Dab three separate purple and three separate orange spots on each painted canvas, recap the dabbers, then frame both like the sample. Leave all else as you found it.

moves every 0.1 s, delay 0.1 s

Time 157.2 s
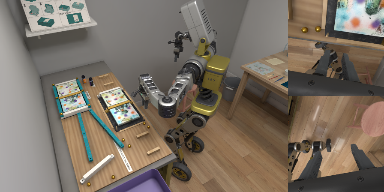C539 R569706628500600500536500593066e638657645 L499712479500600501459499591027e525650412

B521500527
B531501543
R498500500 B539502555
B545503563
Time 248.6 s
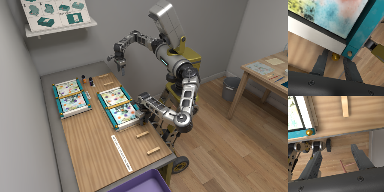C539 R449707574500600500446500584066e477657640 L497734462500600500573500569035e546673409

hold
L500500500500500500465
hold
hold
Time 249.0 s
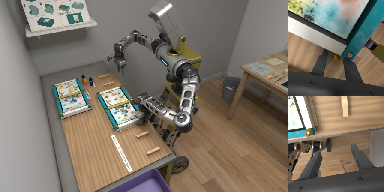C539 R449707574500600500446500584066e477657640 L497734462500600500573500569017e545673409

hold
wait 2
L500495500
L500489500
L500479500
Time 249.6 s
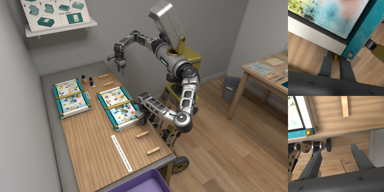C539 R449707574500600500446500584066e477657640 L497733462500600500573500569017e545673409

L500472501
L499471506500501500500
L498475511
L497483511500501499500
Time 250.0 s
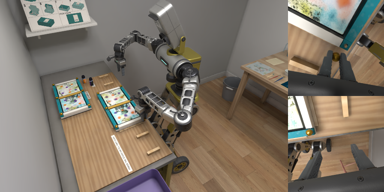C539 R449707574500600500446500584066e477657640 L496721464500600500573501568017e542668409

L498491509
L499497506
L500499502
hold
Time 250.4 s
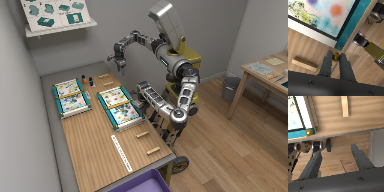C539 R449707574500600500446500584066e477657640 L496717467500600500574500568017e539668410

hold
L499503503
L498507506
L498510507
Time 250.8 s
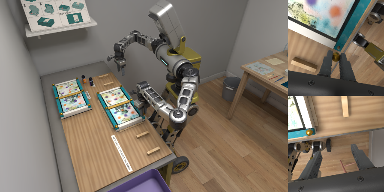C539 R449707574500600500446500584066e477657640 L495718468500600500574500568017e539668410

L499512506500500501500
L499512503
L500510501
L500507500
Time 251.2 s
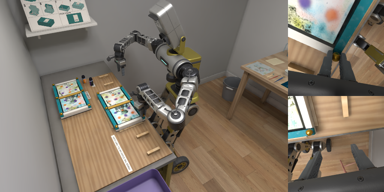C539 R449707574500600500446500584066e477657640 L495724470500600500574500568017e537671412

L500504500
hold
hold
L500501500500500500510
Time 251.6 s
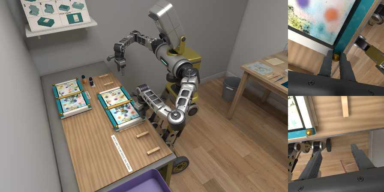C539 R449707574500600500446500584066e477657640 L495725470500600500574501568017e537672412

L500501500500500500506
hold
hold
L500499500
L500495500
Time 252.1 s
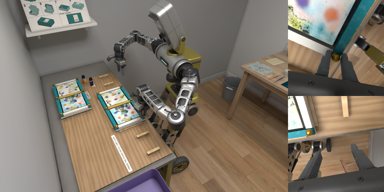C539 R449707574500600500446500584066e477657640 L495725470500600500574501568023e537672412

L500491500
L500490499
L500491499
L501494500
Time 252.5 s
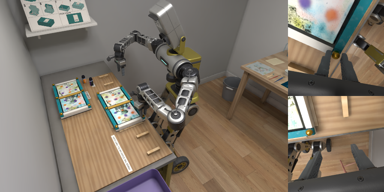C539 R449707574500600500446500584066e477657640 L495721470499600500574501568023e537670411

hold
hold
L500500500500500500477
hold
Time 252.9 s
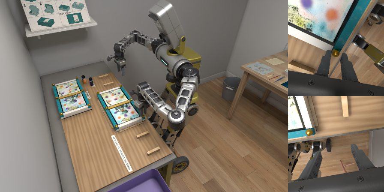C539 R449707574500600500446500584066e477657640 L495720470500600500574501568023e537670411

hold
hold
L500501500
L500503500
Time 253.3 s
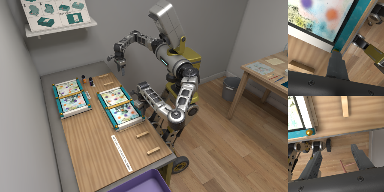C539 R449707574500600500446500584066e477657640 L495720470500600500574501568000e537670411

L500505500
L500509500
L500512500
L500516500
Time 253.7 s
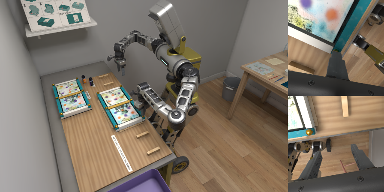C539 R449706574500600500446500584066e477657640 L495721470499600499574501568000e537671412

L500518500
L500519500501500499500
hold
hold
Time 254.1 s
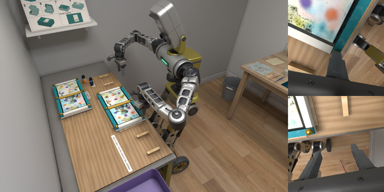C539 R449707574500600500446500584066e477657640 L495721470498600500574501567000e538671411

R498500499500500500522 L500513499
L500505498
L502490493e505491496
L505473486500500500540e511481492
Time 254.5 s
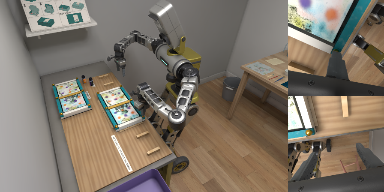C539 R449707574500600500446500584088e477657640 L495720469500600500574500568000e538669411

L509461480500500500540
L510459476500500500540
L510461475500500500540
L510465478500500500536
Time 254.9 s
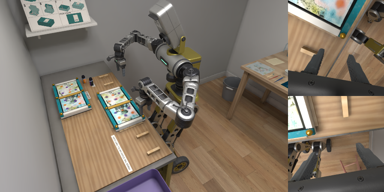C539 R449707574500600500446500584088e477657640 L500703459499600500574500568080e548660406

L507474484
L504484489
hold
L500499498
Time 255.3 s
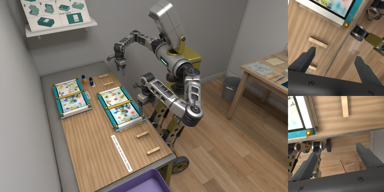C539 R449707574500600500446500584088e477657640 L502695454499600501574500568089e553656405

L500500500
hold
hold
hold
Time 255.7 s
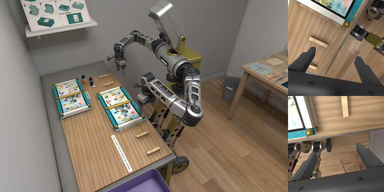C539 R449707574500600500446500584088e477657640 L502695454499600500574500568089e553656405

hold
hold
hold
hold
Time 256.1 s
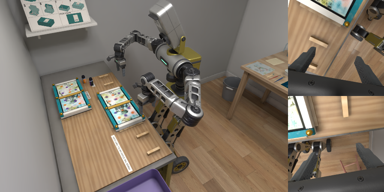C539 R449707574500600500446500584088e477657640 L502695454499600500574500568089e553656405

done
